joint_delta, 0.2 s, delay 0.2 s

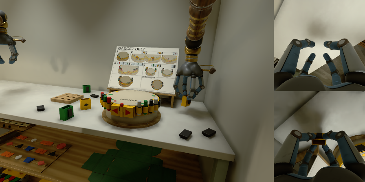R joints 68 66 -102 58 74 -67 -106, 651 -677 100, 1 -1 -100, -20 98 -1, 39, tips 0 -31 177, 29 0 177, -1 28 177, -27 0 177. L joints 12 27 20 90 -10 -116 56, 640 517 217, 0 0 -100, 0 -100 0, 50, tips 0 35 179, 34 0 178, 0 -35 179, -35 0 179. Torso joints 613. Base. Camera -139 -578 303, 95 21 -25, 23 -97 4

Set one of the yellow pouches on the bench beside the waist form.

R539526481686470451630485t500505498i493502497m502494498r506498498 L500500500500500500500501t500500500i500500500m500500500r500500500 B500500500
